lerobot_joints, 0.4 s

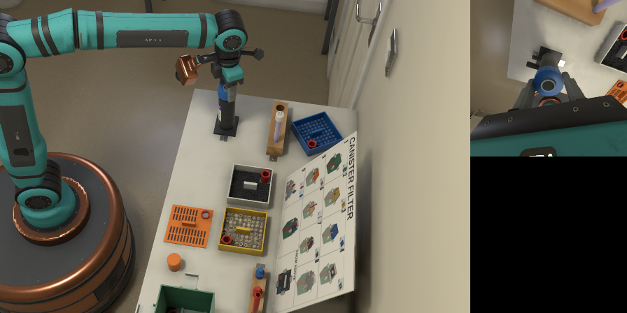R joints 2 2 97 0 81 169, 679 -25 167, 0 0 -100, 16 -99 0, 53. Camera 424 -1009 1294, 16 55 -82, 97 -24 3
{"j1.pos": 2.4, "j2.pos": 2.2, "j3.pos": 96.6, "j4.pos": 0.1, "j5.pos": 81.3, "j6.pos": 168.6, "grip.pos": 48}

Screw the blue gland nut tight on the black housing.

{"j1.pos": 2.2, "j2.pos": 2.1, "j3.pos": 96.8, "j4.pos": -0.1, "j5.pos": 80.8, "j6.pos": 168.2, "grip.pos": 62}
